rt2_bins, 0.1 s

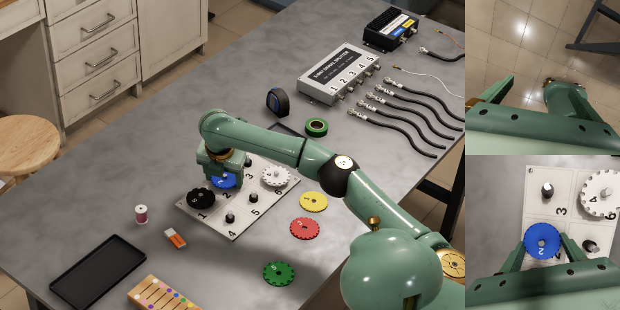R 745 -392 826, 5 -26 -97, -99 -17 -1, 69. L 420 333 782, 0 0 -100, 0 -100 0, 110. Camera 58 810 2121, 36 -66 -66, -87 -50 2

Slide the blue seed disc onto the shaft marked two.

0 128 128 128 129 128 128 118 128 128 128 128 128 128 0
